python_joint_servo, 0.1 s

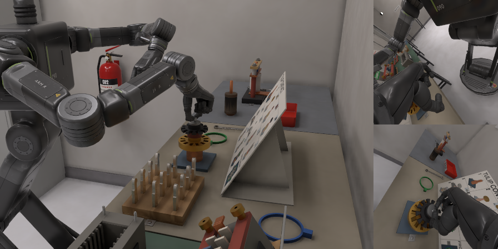R joints 67 34 -58 90 76 -71 -10, 527 -91 1044, 0 0 -100, 53 85 0, 2, tips 18 34 106, 19 58 108, 7 45 64, -10 42 57, -22 41 52. L joints 88 42 -80 108 121 -77 -56, 342 80 1102, 0 0 -100, 51 86 0, 29, tips 16 -16 107, 16 -78 108, 6 -43 74, -10 -40 66, -21 -39 59. Torso joints 377. Base. Camera 554 -1136 1430, -5 93 -36, 100 5 -1
right.servo_j([1.168, 0.589, -1.018, 1.575, 1.330, -1.235, -0.174])
right.gripper.move(0.002)
right.move_thumb(0.018, 0.034, 0.106)
right.move_index(0.019, 0.058, 0.108)
right.move_middle(0.007, 0.045, 0.064)
right.move_ring(-0.010, 0.042, 0.057)
right.move_little(-0.022, 0.041, 0.052)
left.servo_j([1.538, 0.731, -1.398, 1.890, 2.116, -1.343, -0.972])
left.gripper.move(0.029)
left.move_thumb(0.016, -0.016, 0.107)
left.move_index(0.016, -0.078, 0.108)
left.move_middle(0.006, -0.043, 0.074)
left.move_ring(-0.010, -0.040, 0.066)
left.move_little(-0.021, -0.039, 0.059)
torso.move(0.377)
base.move(0.000, 0.000, 0.000)

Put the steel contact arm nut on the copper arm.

right.servo_j([1.165, 0.597, -1.030, 1.598, 1.290, -1.222, -0.097])
right.gripper.move(0.000)
right.move_thumb(0.018, 0.037, 0.104)
right.move_index(0.019, 0.054, 0.106)
right.move_little(-0.021, 0.041, 0.052)
left.gripper.move(0.030)
left.move_middle(0.006, -0.043, 0.073)
left.move_little(-0.021, -0.039, 0.060)
